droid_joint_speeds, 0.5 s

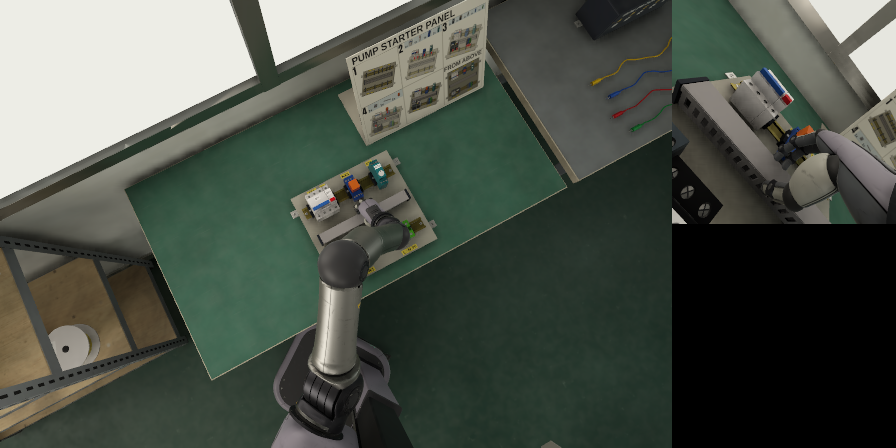R joints 150 46 -78 111 106 -48 -139, 179 -565 54, 3 0 -100, 83 -56 3, 23, tips 13 21 104, 22 57 105, 5 57 105, -8 36 47. Torso joints 806. Base. Camera 155 -335 1204, 7 -15 -99, -89 -46 0

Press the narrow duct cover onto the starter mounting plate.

[-0.01, 0.02, 0.02, -0.01, 0.01, 0.01, -0.01, 0.60, -0.009, -0.093, 0.044, 0.011, 0.051, 0.017, 0.002, 0.049, 0.021, 0.000, 0.000, 0.000, 0.000, 0.000, 0.000, 0.000]
